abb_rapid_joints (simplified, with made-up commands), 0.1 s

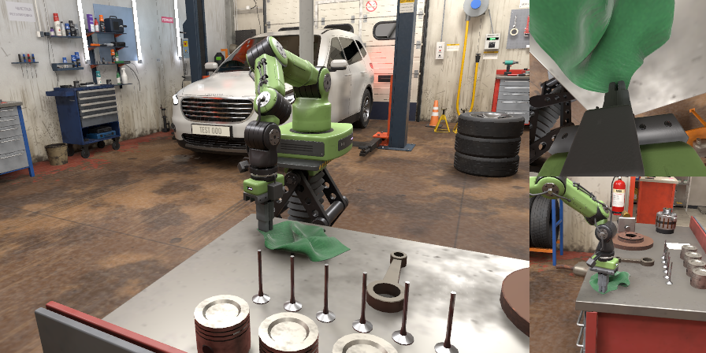R joints 94 70 32 75 36 33 -87, 88 -484 14, 0 0 -100, -27 -96 0, 4. Torso joints 327. Camera 518 -1287 410, -45 85 -29, 89 46 -3
MoveAbsJ [93.9,70.0,31.6,74.6,35.8,33.0,-87.5], v10, fine, tool0;
g_MoveTo 3.9;
Set_torso [327.2];

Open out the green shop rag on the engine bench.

MoveAbsJ [88.1,68.8,27.4,76.6,30.7,33.2,-101.5], v300, fine, tool0;
g_MoveTo 7.0;
